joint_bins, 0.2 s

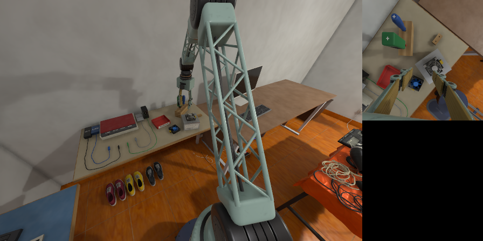R joints 19 43 88 0 49 41, 852 -276 224, 2 0 -100, -87 -50 -1, 72. Torso joints 156. Camera 56 171 796, 69 -35 -64, -46 -89 0

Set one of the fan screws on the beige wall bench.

129 124 154 126 106 133 105 128
